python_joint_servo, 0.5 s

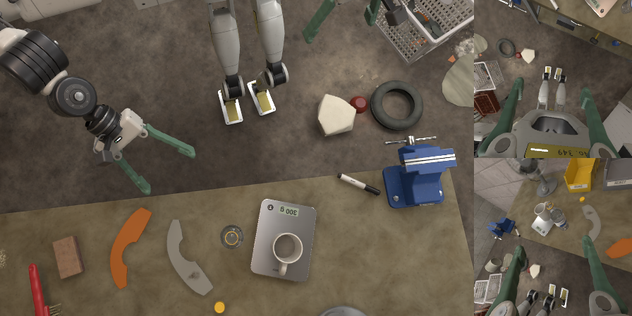R joints 23 89 22 132 -58 6 127, 515 -380 285, 59 44 -67, 30 -90 -32, 124. L joints 165 14 -86 116 -80 49 -163, 350 61 401, 0 0 -100, 0 -100 0, 124. Torso joints 479. Camera 676 -266 1045, -18 6 -98, 30 96 0
right.servo_j([0.407, 1.558, 0.391, 2.298, -1.012, 0.107, 2.221])
right.gripper.move(0.124)
left.servo_j([2.873, 0.249, -1.507, 2.016, -1.400, 0.862, -2.837])
left.gripper.move(0.124)
torso.move(0.479)

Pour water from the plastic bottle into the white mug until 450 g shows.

right.servo_j([0.495, 1.200, 0.029, 2.280, -0.777, -0.326, 1.735])
left.servo_j([2.873, 0.249, -1.507, 2.016, -1.400, 0.863, -2.838])
